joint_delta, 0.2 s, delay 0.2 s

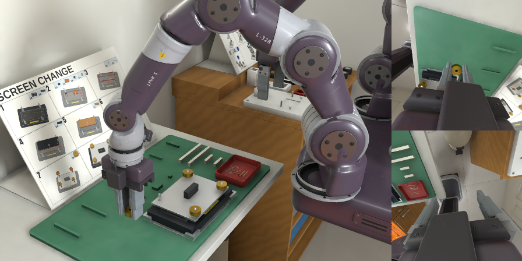R joints 0 -8 34 112 0 42 0, 346 -187 177, 0 0 -100, 0 -100 0, 94. L joints 27 23 24 99 -1 33 66, 401 368 89, 0 1 -100, 100 4 0, 25. Torso joints 689. Base. Camera -127 947 682, 47 -75 -47, -84 -54 1

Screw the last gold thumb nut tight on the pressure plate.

R500500500500501500499500 L444463519545501475952495 B500500500
